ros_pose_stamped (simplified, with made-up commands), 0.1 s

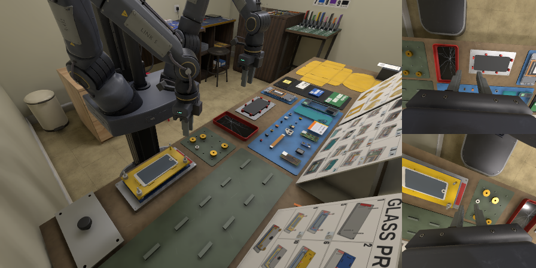R 369 -54 120, 0 -1 -100, -44 90 0, 23. L 349 301 172, 0 0 -100, 1 100 0, 35. Base. Camera 755 -377 533, -54 54 -65, 70 72 1
right_pose: {position: {x: 0.3687, y: -0.0545, z: 0.1199}, orientation: {x: 0.227, y: -0.974, z: 0.003, w: 0.002}}
right_gripper: {position: 0.0235}
left_pose: {position: {x: 0.3490, y: 0.3013, z: 0.1720}, orientation: {x: -0.005, y: -1.000, z: 0.001, w: 0.001}}
left_gripper: {position: 0.0351}
base: {forward: 0.0000, left: 0.0000, turn_left: 0.000}

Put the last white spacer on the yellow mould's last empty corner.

right_pose: {position: {x: 0.3730, y: -0.0236, z: 0.1023}, orientation: {x: 0.227, y: -0.974, z: 0.000, w: 0.001}}
left_pose: {position: {x: 0.3491, y: 0.3014, z: 0.1719}, orientation: {x: -0.005, y: -1.000, z: 0.001, w: 0.001}}
base: {forward: 0.0000, left: 0.0001, turn_left: 0.000}
